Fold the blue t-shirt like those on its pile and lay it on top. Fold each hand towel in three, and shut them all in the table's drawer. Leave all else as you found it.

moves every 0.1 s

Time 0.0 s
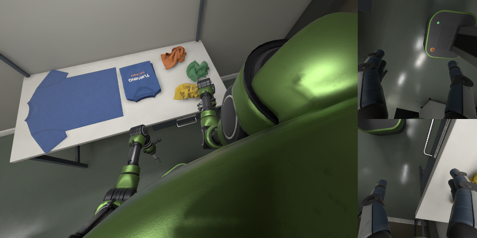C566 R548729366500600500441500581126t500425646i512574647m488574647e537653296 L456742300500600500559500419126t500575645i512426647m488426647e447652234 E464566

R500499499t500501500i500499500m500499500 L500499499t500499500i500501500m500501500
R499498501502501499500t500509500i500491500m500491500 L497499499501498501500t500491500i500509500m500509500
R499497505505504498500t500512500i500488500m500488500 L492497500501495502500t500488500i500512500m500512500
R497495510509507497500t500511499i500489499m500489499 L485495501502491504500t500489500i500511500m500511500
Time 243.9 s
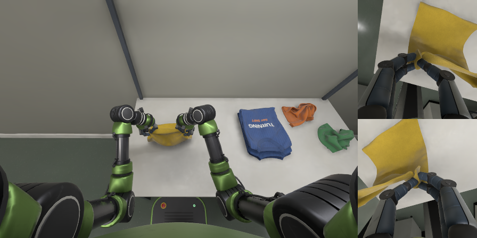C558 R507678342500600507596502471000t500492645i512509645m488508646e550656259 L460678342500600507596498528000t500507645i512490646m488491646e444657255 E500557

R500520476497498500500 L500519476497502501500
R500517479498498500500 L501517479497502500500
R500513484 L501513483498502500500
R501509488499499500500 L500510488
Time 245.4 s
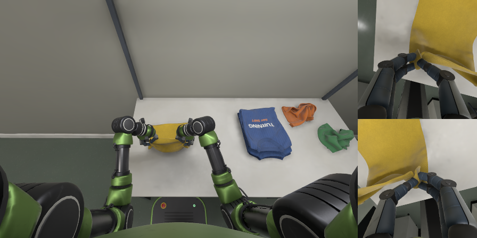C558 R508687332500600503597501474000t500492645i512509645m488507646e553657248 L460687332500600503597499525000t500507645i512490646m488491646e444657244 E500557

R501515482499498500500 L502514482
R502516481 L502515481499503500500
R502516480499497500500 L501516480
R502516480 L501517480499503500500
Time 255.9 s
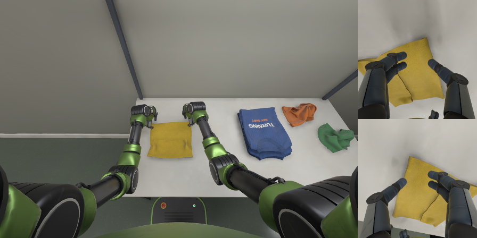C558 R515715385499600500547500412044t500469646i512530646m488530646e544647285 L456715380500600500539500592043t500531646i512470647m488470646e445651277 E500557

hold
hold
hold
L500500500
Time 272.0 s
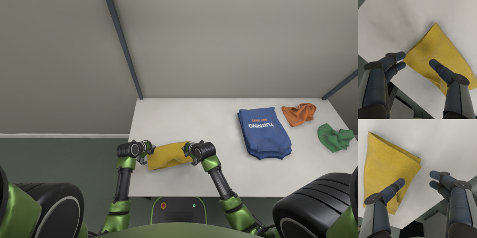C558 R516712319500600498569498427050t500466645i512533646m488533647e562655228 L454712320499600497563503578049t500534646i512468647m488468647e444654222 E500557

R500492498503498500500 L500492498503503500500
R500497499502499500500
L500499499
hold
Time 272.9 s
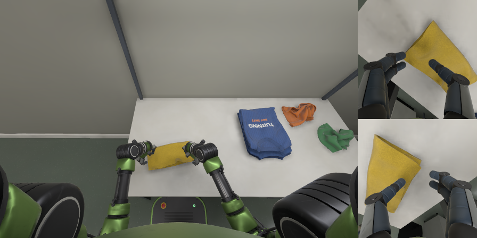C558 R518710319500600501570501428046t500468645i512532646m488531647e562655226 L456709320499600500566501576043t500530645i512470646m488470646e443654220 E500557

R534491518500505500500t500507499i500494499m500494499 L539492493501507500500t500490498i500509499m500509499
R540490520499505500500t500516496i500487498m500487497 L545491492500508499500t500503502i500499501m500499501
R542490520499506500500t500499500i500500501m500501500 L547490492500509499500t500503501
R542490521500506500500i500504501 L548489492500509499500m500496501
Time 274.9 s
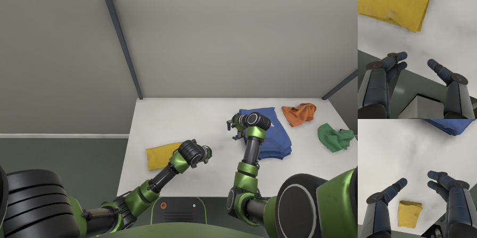C558 R580695351500600500546500411041t500470645i512529646m488528646e558656256 L527695308500600500592500538041t500530645i512471647m488471647e445657247 E500557

L499500499500500500500
L499500499
hold
hold
hold
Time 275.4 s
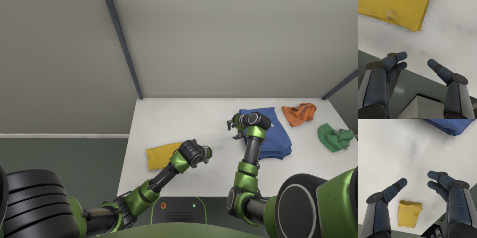C558 R580695351500600500546500411041t500470645i512529646m488528646e558656256 L527695308500600500592500538041t500530645i512471647m488471647e445657247 E500557

R498499499
L498499500
hold
hold
hold
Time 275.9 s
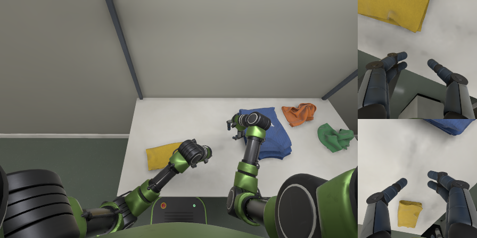C558 R580695351500600500546500411041t500470645i512529646m488528646e558656256 L527695308500600500592500538041t500530645i512471647m488471647e445657247 E500557

hold
B500499500
B500496501
B500492501
B499487501
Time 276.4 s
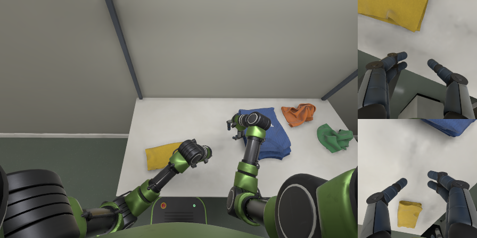C558 R580695351500600500546500411041t500470645i512529646m488528646e558656256 L527695308500600500592500538041t500530645i512471647m488471647e445657247 E500557

B499482502
L502500498 B499477503
B499473504
B498470504
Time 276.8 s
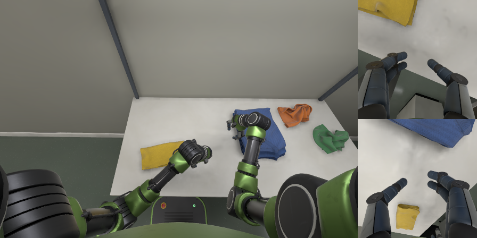C558 R580695351500600500546500411041t500470645i512529646m488528646e557656256 L527695308500600500592500538041t500530645i512471647m488471647e444657247 E500557

B498466504
B498462505
B498458505
B498454506
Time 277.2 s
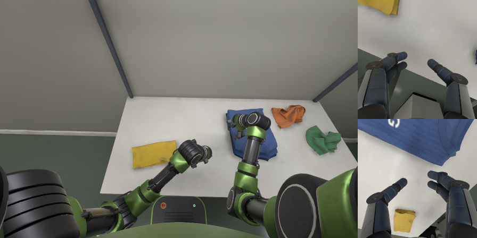C558 R580695351500600500546500411041t500470645i512529646m488528646e556656256 L527695308500600500592500538041t500530645i512471647m488471647e443657247 E500557

B498450506
B497447507
B497445507
B497442507
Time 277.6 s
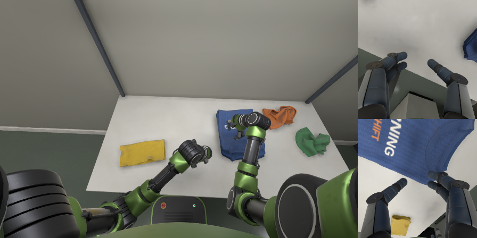C558 R580695351500600500546500411041t500470645i512529646m488528646e555656256 L527695308500600500592500538041t500530645i512471647m488471647e442657247 E500557

B497440507
B497437508
B497435508
B497433509
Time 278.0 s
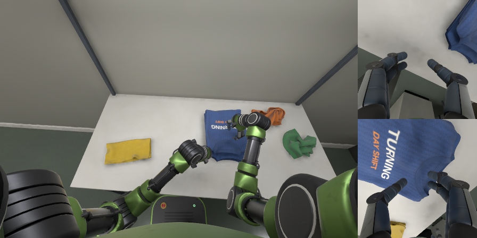C558 R580695351500600500546500411041t500470645i512529646m488528646e555656256 L527695308500600500592500538041t500530645i512471647m488471647e442657247 E500557

B497432509
B497431509
B497430508
B497430509
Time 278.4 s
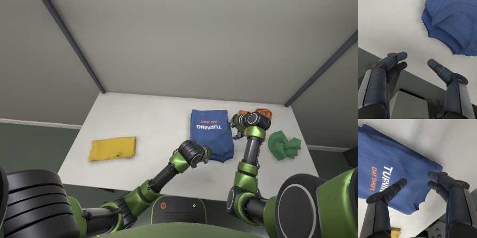C558 R580695351500600500546500411041t500470645i512529646m488528646e555656256 L527695308500600500592500538041t500530645i512471647m488471647e441657247 E500557

B497430509
B497430509
B496429509
B496430509
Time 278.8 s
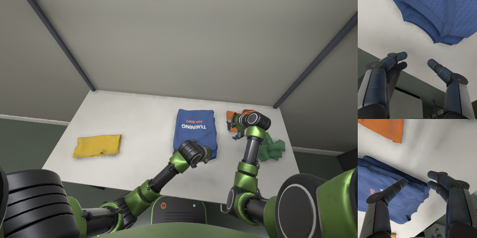C558 R580695351500600500546500411041t500470645i512529646m488528646e555656256 L527695308500600500592500538041t500530645i512471647m488471647e442657247 E500557

B497431508
B497433508
B497434508
B497436508
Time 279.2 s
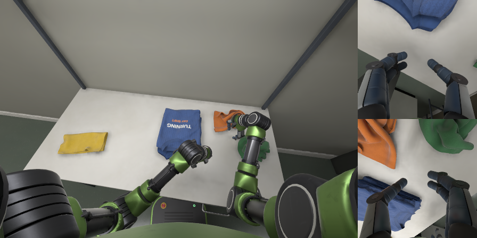C558 R579695351499600500546500411041t500470645i512529646m488528646e555656256 L526695308500600500592500538041t500530645i512471647m488471647e441657247 E500557

B497438508
B497440508
B498443507
B498446507
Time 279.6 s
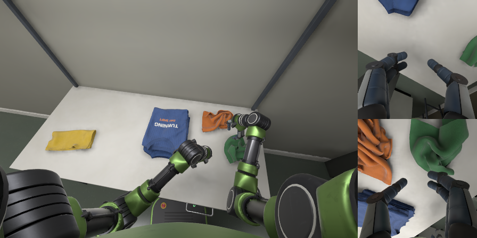C558 R579695351499600500546500411041t500470645i512529646m488528646e555656257 L526695308500600500592500538041t500530645i512471647m488471647e442657247 E500557

B497449507
B497452506
B498455505
B498459505
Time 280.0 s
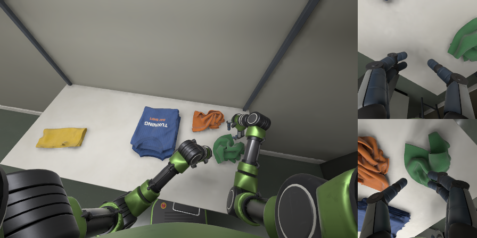C558 R579695351499600500546500411041t500470645i512529646m488528646e556656256 L526695308500600500592500538041t500530645i512471647m488471647e442657247 E500557

B498463505
B498467504
B499471504
B499475503
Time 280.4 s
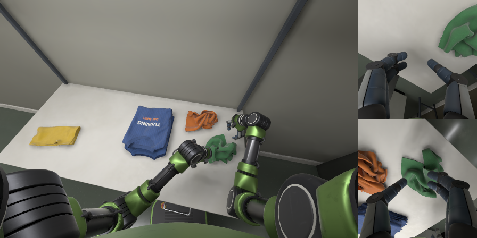C558 R579695351499600500546500411041t500470645i512529646m488528646e556656256 L526695308500600500592500538041t500530645i512471647m488471647e443657247 E500557

B499479503
B499484502
B499489501
B500493501
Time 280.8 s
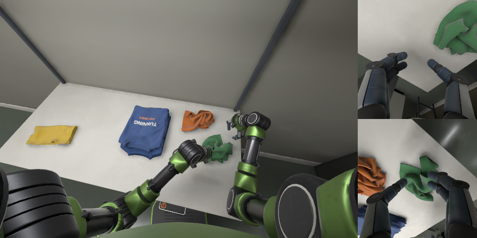C558 R579695351499600500546500411041t500470645i512529646m488528646e557656256 L526695308500600500592500538041t500530645i512471647m488471647e444657247 E500557

hold
hold
hold
hold
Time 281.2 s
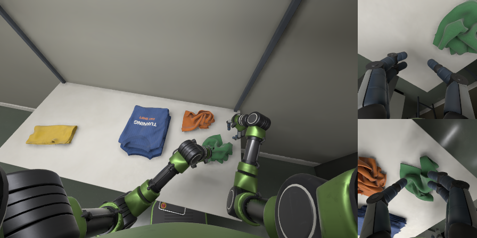C558 R580695351500600500546500411041t500470645i512529646m488528646e558656256 L527695308500600500592500538041t500530645i512471647m488471647e445657247 E500557

hold
R500500499
R497504501500502500500
R494510503500504500500
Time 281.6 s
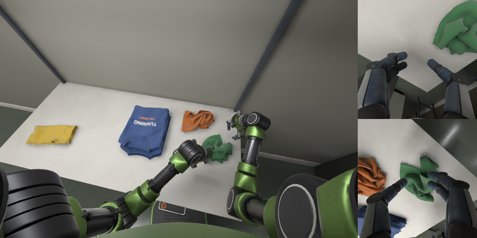C558 R579696351500600500546500411041t500470645i512529646m488528646e558656256 L527695308500600500592500538041t500530645i512471647m488471647e445657247 E500557

R490518507500508500500
R487524509500510500500
R486527511501512499500
R485529511501513499500
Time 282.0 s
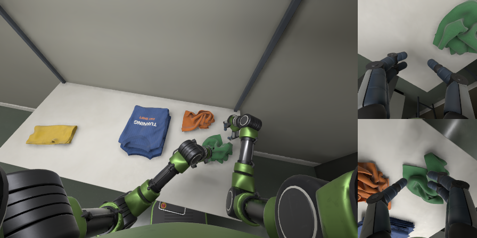C558 R575704355500600499535499406041t500470645i512529646m488528646e557657256 L527695308500600500592500538041t500530645i512471647m488471647e445657247 E500557

R485529511501513499500
R485530510501513500500
R486530510501511500500
R489532508501509500500
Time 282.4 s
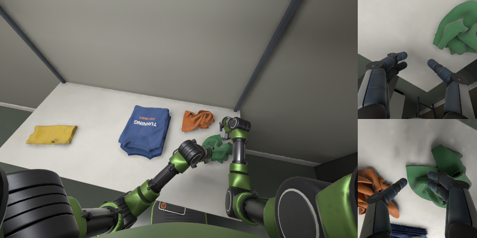C558 R571715359500600500521500402041t500470645i512529646m488528646e557656257 L527695308500600500592500538041t500530645i512471647m488471647e445657247 E500557

R492533505501506500500
R496533502
R498528500
R499522499
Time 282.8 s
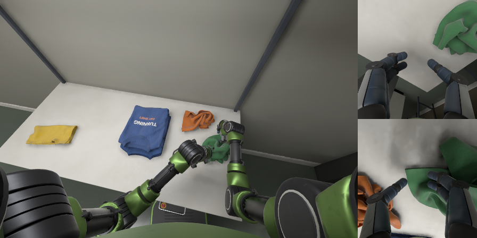C558 R569726360500600500517500401041t500470645i512529646m488528646e556656258 L527695308500600500592500538041t500530645i512471647m488471647e445657247 E500557

R500513499
hold
hold
hold
R499502498
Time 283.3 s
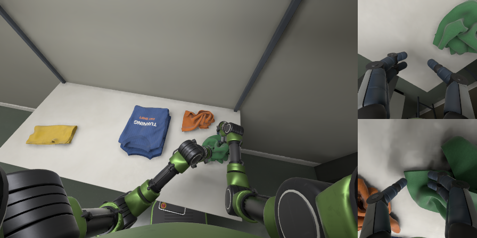C558 R569728360500600500517500401041t500470645i512529646m488528646e557656259 L527695308500600500592500538041t500530645i512471647m488471647e445657247 E500557

R498505496
R498507496
R499508497
R499506498
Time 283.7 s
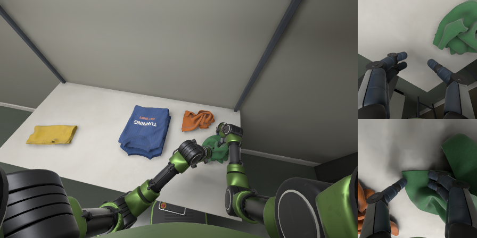C558 R569731359500600500517500401041t500470645i512529646m488528646e556656258 L527695308500600500592500538041t500530645i512471647m488471647e445657247 E500557

R500504499
hold
Rm500501501
Rt500500501
hold
Ri500500501m500501501
Rt500499500
